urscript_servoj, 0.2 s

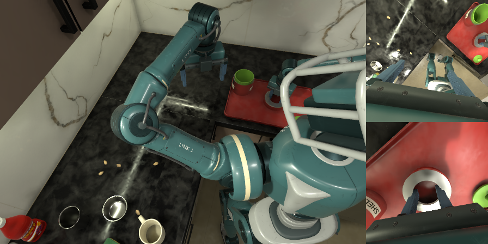R joints 98 31 -117 98 -86 66 -70, 462 -131 26, 1 0 -100, -71 -71 -1, 43. L joints -11 132 46 107 -41 101 -137, 326 259 394, 0 0 -100, 0 -100 0, 110. Torso joints 395. Base. Camera -166 356 927, 54 -2 -84, -14 -99 -7
servoj([1.7167, 0.5353, -2.0411, 1.7073, -1.4987, 1.1603, -1.2304]) # right
rq_move(154) # right
servoj([-0.1900, 2.3015, 0.8008, 1.8650, -0.7160, 1.7583, -2.3842]) # left
rq_move(0) # left
set_torso([0.395])
set_base([0.000, 0.000, 0.0000])

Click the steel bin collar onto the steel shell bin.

servoj([1.7610, 0.5458, -2.0113, 1.7212, -1.4593, 1.2092, -1.2427]) # right
rq_move(134) # right
servoj([-0.1882, 2.2999, 0.8007, 1.8666, -0.7160, 1.7589, -2.3835]) # left
